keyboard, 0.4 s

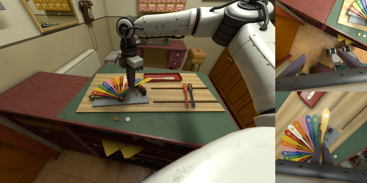R -33 326 382, 1 100 0, 59 0 -81, 8. L -408 141 78, 0 100 0, 91 0 41, 128. Base. Head -24 44. Camera 431, 0 69 72, 100 0 0

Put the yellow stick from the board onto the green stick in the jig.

R> a6 f1 e1 x8
